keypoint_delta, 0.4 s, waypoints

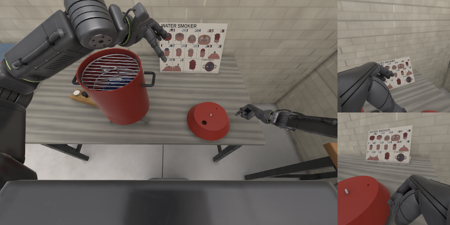R 362 617 355, -70 72 1, 2 0 100, 0, tips 17 37 67, 15 40 104, 5 37 63, -9 34 56, -19 33 50. L -13 240 371, 64 77 8, -2 12 -99, 81, tips 13 11 103, 17 -86 105, 3 -90 105, -11 -90 102, -24 -88 86. Base. Head 0 59. Camera 697, 0 86 51, 100 0 0

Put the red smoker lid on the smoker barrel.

R500500499500501500501501500t500500500i500500501m500500500r500500499l500500500 L580579495514480488510500481t500500500i500497499m500500500r500500500l500500500 B500500500 E499500
